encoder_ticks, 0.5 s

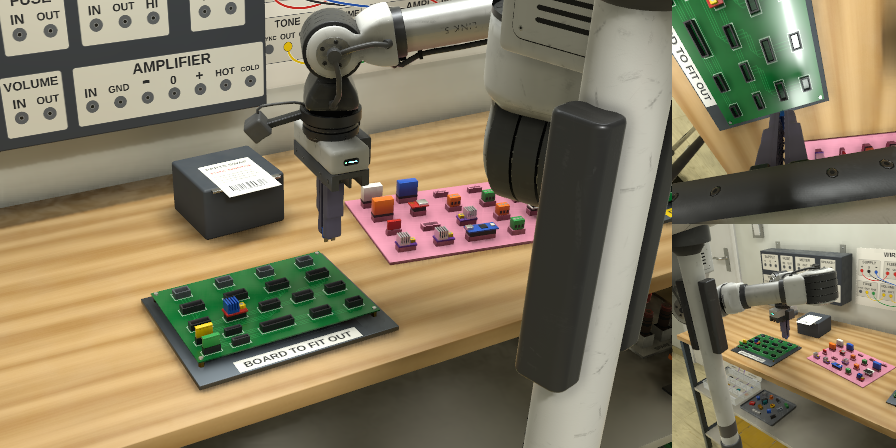R joints 77 97 -98 129 -90 80 -20, 602 -88 87, 0 -1 -100, 95 -32 0, 4. Torso joints 615. Base. Camera -144 604 628, 64 -61 -47, -68 -73 2
2926,3148,938,3517,1025,2960,1820,4,615,0,0,2048

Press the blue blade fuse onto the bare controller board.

2757,3134,941,3596,1005,2970,2038,0,616,0,0,2048
